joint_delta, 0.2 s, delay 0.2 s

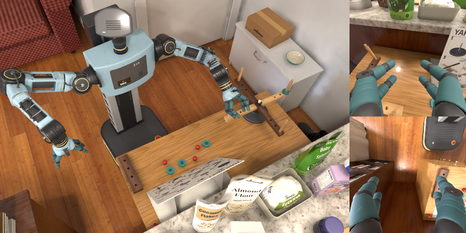R joints 35 119 -29 122 115 -85 -75, 322 -427 931, 0 0 -100, 0 100 0, 112, tips 19 -66 131, 19 66 131, -19 66 131, -19 -66 131. L joints 20 55 -3 122 37 -75 122, 568 355 948, 83 7 -56, 9 -100 0, 49, tips 19 33 131, 19 -32 131, -19 -32 131, -19 32 131. Torso joints 567. Base. Camera 1011 -355 2087, -44 31 -84, 56 83 2

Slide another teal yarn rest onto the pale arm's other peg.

R500500500500500500500500 L367480477538523657410499t500500501i500500500m500500500r500500500 B500500500
